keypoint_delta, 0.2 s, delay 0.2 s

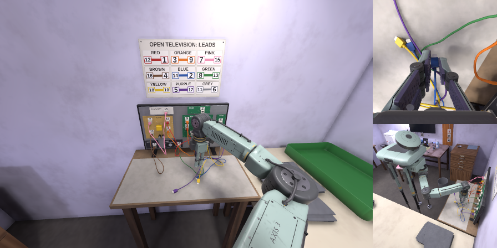R 61 494 513, -2 100 -1, -34 0 94, 13. Base. Head -3 27. Camera 561, 0 45 89, 100 0 0

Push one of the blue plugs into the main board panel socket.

R500490500496500512504500488
